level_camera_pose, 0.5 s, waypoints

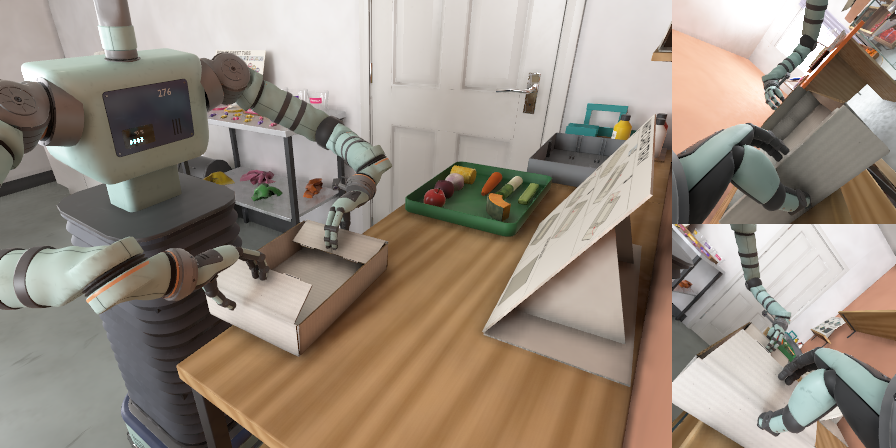R -157 370 526, 31 90 32, 62 -44 65, 47, tips 13 9 105, 18 67 105, 4 71 106. L -16 416 735, -19 89 -42, 37 46 81, 50, tips 12 -7 105, 18 -70 105, 3 -70 105. Base. Camera 1315, -2 45 89, 100 4 0
R461593381531590532562456565047t500500500i500500500m500500500 L496604434481589458537546581050t500500500i500500500m500500500 B500500500

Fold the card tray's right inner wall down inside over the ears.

R462602383531589532562455564049i501505501m500499500 L496604434481589458537546581034t501492500i500504500m500502500 B500501500
